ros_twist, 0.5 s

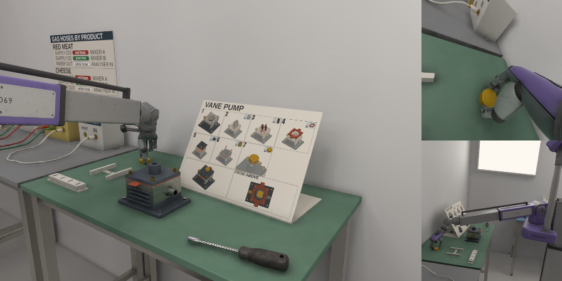R 791 433 835, 0 1 -100, 49 87 1, 37, tips 15 19 122, 24 71 123, 6 72 123, -8 31 76, -18 31 68. Base. Camera 104 -678 1235, 67 70 -25, 72 -69 -1

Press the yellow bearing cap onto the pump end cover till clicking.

twist: {linear: {x: 0.000, y: 0.001, z: 0.049}, angular: {x: 0.00, y: 0.00, z: 0.00}}
gripper: {position: 0.022}
thumb: {thumb_x: -0.001, thumb_y: 0.002, thumb_z: 0.001}
index: {index_x: -0.001, index_y: -0.003, index_z: -0.001}
middle: {middle_x: 0.000, middle_y: -0.004, middle_z: 0.000}
ring: {ring_x: 0.001, ring_y: -0.003, ring_z: -0.010}
little: {little_x: 0.001, little_y: -0.002, little_z: -0.009}
cmd_vel: {linear: {x: 0.000, y: 0.000}, angular: {z: 0.000}}
